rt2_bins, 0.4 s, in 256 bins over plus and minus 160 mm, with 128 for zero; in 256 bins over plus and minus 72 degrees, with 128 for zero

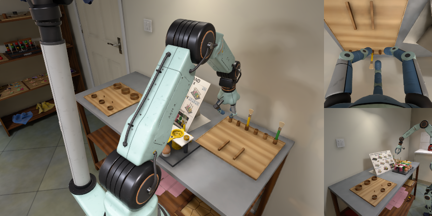R 602 66 1014, 27 0 -96, 50 86 14, 34, tips 0 -25 147, 21 12 147, -22 13 147. Base. Camera -191 -312 1596, 57 61 -55, 72 -70 -2

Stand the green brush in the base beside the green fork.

0 170 65 122 128 125 128 194 128 128 128 128 128 128 128 128 128 128 128 128
